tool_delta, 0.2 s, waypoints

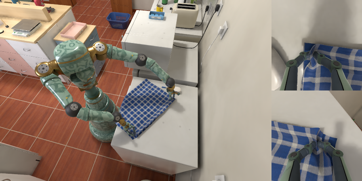R -41 917 276, 62 69 -38, -53 0 -85, 0, tips 0 -6 96, 0 5 97. L 253 918 536, 23 95 -21, -65 0 -76, 0, tips 0 -3 93, 0 -10 95. Camera 1784, -3 83 56, 100 3 0

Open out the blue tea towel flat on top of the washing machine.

R498501503500500500500t500536462i500461441 L500497503500500500500t500474470i500538453
